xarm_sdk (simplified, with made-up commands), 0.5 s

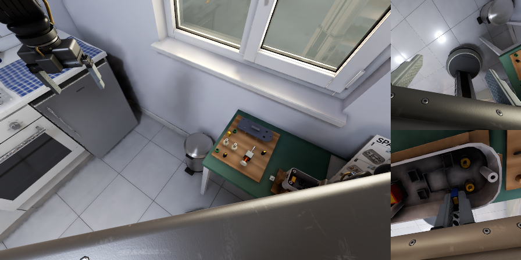R 151 -525 102, 1 0 -100, -70 -72 0, 11. L 531 253 481, 0 0 -100, 0 -100 0, 110. Base. Camera 119 -13 799, 54 -10 -84, -18 -98 0
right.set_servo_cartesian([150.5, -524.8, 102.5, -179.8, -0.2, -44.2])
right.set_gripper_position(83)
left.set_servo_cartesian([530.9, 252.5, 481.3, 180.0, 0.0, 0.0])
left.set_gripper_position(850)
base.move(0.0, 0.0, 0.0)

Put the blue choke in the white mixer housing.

right.set_servo_cartesian([150.6, -524.9, 94.7, -179.8, -0.3, -44.2])
right.set_gripper_position(0)
left.set_servo_cartesian([531.1, 252.5, 481.2, 180.0, 0.0, 0.0])
